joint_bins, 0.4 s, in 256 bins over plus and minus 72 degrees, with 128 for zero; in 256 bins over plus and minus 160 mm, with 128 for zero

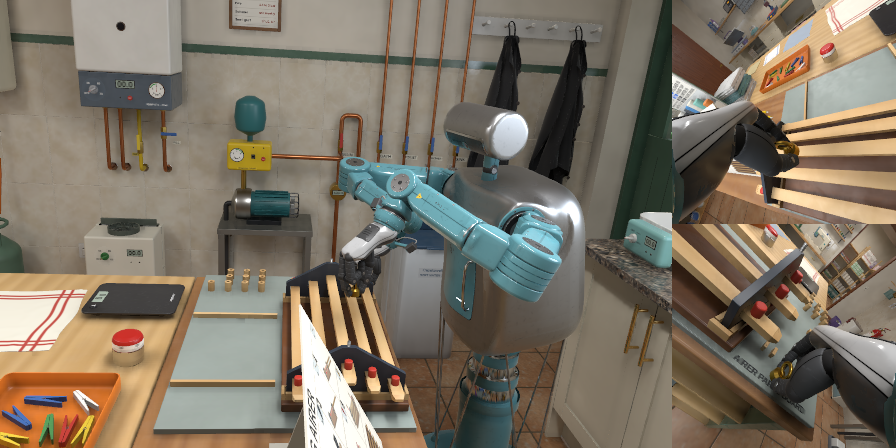R joints 104 20 -104 136 51 -99 122, 393 -56 887, 0 0 -100, 100 -9 0, 4, tips 13 33 123, 17 62 124, 7 43 70. L joints 115 61 -82 122 68 -102 83, 499 303 1050, 0 0 -100, -87 -49 0, 6, tips 15 -33 124, 16 -63 125, 7 -45 63. Torso joints 232. Base. Camera 739 1298 1516, -18 -93 -31, -98 17 6

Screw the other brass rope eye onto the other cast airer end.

138 134 137 130 139 133 115 0 127 117 134 125 139 135 128 128 126 128 128 128 128 128 128 128 0 128 130 129 128 127 129 128 128 128 127 128 128 128
